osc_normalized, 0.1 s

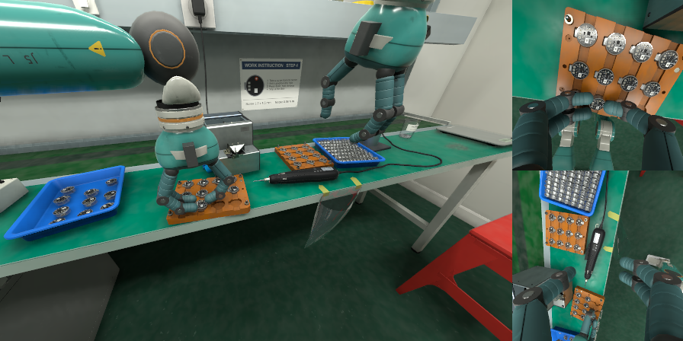R 416 -268 157, 27 -3 -96, -95 -18 -26, 63, tips 0 -41 146, 12 39 147, -12 39 146. L 438 -6 18, -3 0 -100, 10 -100 0, 13, tips 0 16 130, 12 -14 130, -12 -15 131. Base. Head -18 31. Camera 179 -28 239, 81 -27 -52, -31 -95 0

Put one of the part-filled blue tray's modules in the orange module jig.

[0.000, 0.000, 0.000, 0.000, 0.000, 0.000, 0.00, 0.000, 0.000, 0.000, 0.000, 0.000, 0.000, 0.000, 0.000, 0.000, 0.000, 0.000, 0.000, 0.000, 0.000, 0.000, 1.00, 0.000, 0.000, 0.000, 0.000, 0.000, 0.000, 0.000, 0.000, 0.000, 0.000, 0.000, 0.000, 0.000, 0.000]
